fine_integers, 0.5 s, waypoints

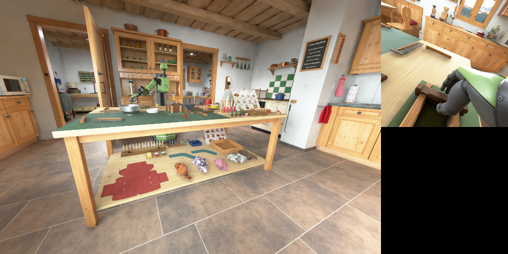R 509 -653 814, 23 -6 -97, -27 -96 0, 32, tips 15 23 125, 24 70 126, 7 70 125, -10 40 65. Base. Camera 2258 -1078 988, -76 58 -27, 60 80 2
50932,-65271,81378,30578,-4176,3773,3228,1489,2309,12482,2381,7028,12567,656,7045,12539,-980,3977,6459,0,0,0

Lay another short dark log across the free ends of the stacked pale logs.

51011,-65269,86241,30577,-4176,3726,3220,1506,2245,12486,2378,7077,12563,651,7062,12535,-981,4000,6599,-1,0,0
